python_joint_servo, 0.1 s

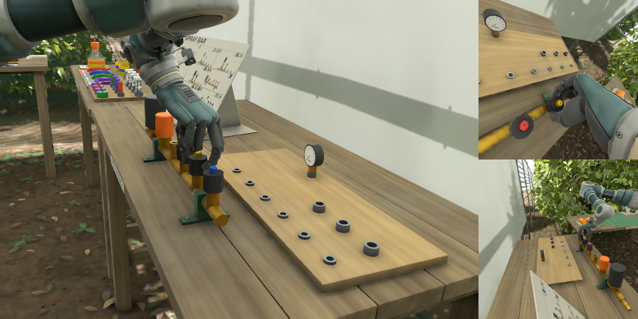R joints 109 37 -113 126 -105 103 -35, 445 -142 102, 0 0 -100, 50 -87 0, 30, tips 12 23 124, 26 67 125, 6 69 126, -10 43 56, -22 42 51. Torso joints 662. Base. Camera 143 -802 369, 48 81 -34, 87 -49 4
arm.servo_j([1.897, 0.654, -1.978, 2.198, -1.840, 1.800, -0.603])
arm.gripper.move(0.030)
arm.move_thumb(0.012, 0.023, 0.124)
arm.move_index(0.026, 0.067, 0.125)
arm.move_middle(0.006, 0.069, 0.126)
arm.move_ring(-0.010, 0.043, 0.056)
arm.move_little(-0.022, 0.042, 0.051)
torso.move(0.662)
base.move(0.000, 0.000, 0.000)

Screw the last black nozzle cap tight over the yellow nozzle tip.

arm.servo_j([1.916, 0.650, -1.979, 2.196, -1.823, 1.797, -0.606])
arm.gripper.move(0.036)
arm.move_thumb(0.013, 0.019, 0.124)
arm.move_index(0.025, 0.072, 0.125)
arm.move_middle(0.006, 0.074, 0.126)
arm.move_ring(-0.010, 0.043, 0.057)
arm.move_little(-0.021, 0.041, 0.051)
